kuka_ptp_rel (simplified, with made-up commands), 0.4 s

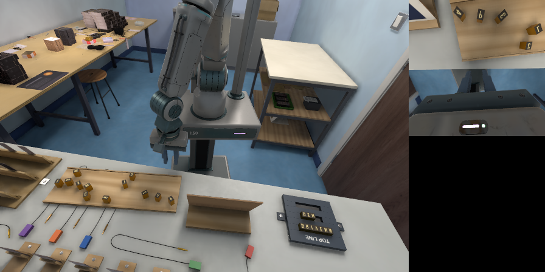R joints 3 20 -28 140 23 24 -42, 344 -150 864, 0 0 -100, -13 -99 0, 25. Torso joints 495. Base. Camera 793 -91 1381, -74 8 -66, 5 100 6

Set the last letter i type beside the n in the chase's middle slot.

PTP_REL {A1 6.11, A2 1.27, A3 1.48, A4 -0.47, A5 1.60, A6 -0.69, A7 -11.17}
SET_torso({t1 0.9})
